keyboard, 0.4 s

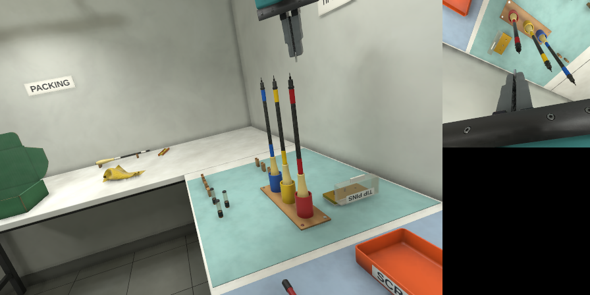R 164 -31 509, 12 97 21, -86 0 51, 3. Base. Camera 1092, -6 28 96, 98 20 0

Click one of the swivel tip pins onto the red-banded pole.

> a8 f10 s4 x3
